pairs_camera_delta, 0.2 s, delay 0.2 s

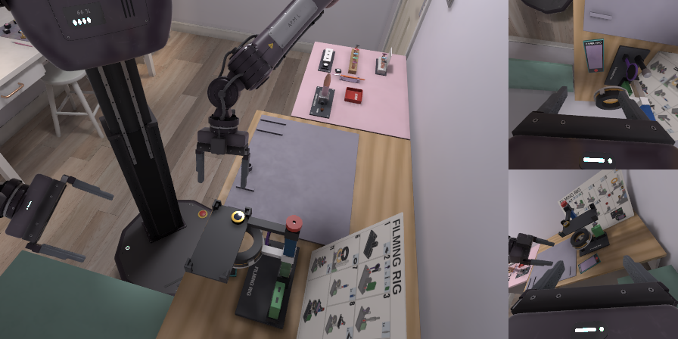R -304 106 616, 85 40 34, -31 91 -28, 110. L -78 25 788, -6 94 33, 98 12 -16, 95. Base. Camera 833, 3 -66 -75

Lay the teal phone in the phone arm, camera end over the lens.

R: position x=+0 y=+0 z=+0 | L: position x=-1 y=+85 z=+61 rotation rx=-0.1 ry=-9.3 rz=-4.8 | base forward=+0 left=+0 turn_left=+0.0
